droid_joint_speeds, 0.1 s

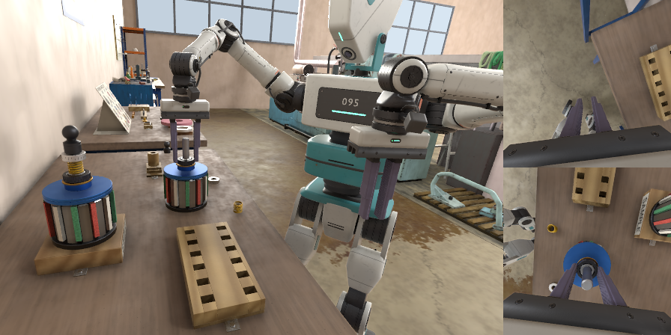R joints -28 136 17 98 -51 68 149, 449 -374 149, 0 0 -100, 77 -63 0, 48. L joints 108 34 -96 94 -75 93 -85, 476 154 157, 0 0 -100, 59 -80 0, 22. Torso joints 341. Base. Camera 1049 208 419, -81 -48 -33, -53 85 6

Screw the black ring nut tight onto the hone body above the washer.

[0.01, 0.08, -0.10, 0.00, 0.09, -0.09, 0.46, 0.70, 0.00, -0.01, 0.00, -0.01, 0.00, 0.00, 0.00, 0.83, 0.000, 0.000, 0.000, 0.00]
